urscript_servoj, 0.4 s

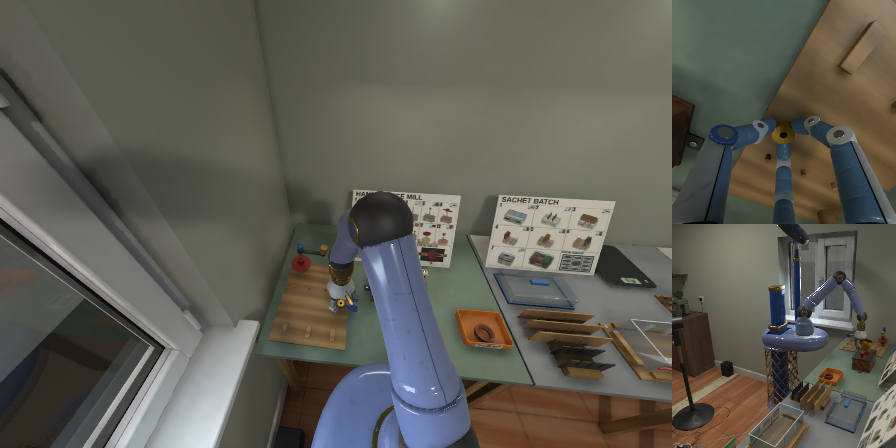R joints -21 39 -2 116 2 26 -66, 448 134 23, 0 -1 -100, 11 99 -1, 20, tips 0 -19 146, 15 9 146, -15 9 146. Torso joints 532. Base. Head 0 42. Camera 24 151 784, 74 0 -67, 0 -100 0
servoj([-0.3642, 0.6794, -0.0330, 2.0190, 0.0362, 0.4492, -1.1568])
rq_move(219)
set_thumb([0.000, -0.019, 0.146])
set_index([0.015, 0.009, 0.146])
set_middle([-0.015, 0.009, 0.146])
set_torso([0.532])
set_base([0.000, 0.000, 0.0000])
set_head([0.0002, 0.7314])

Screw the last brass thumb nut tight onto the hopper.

servoj([-0.3603, 0.6341, -0.0336, 2.0261, 0.0317, 0.4869, -1.1575])
rq_move(246)
set_thumb([0.000, -0.007, 0.141])
set_index([0.000, 0.000, 0.138])
set_middle([0.000, 0.000, 0.138])
set_base([0.000, 0.000, 0.0003])
set_head([-0.0013, 0.7295])
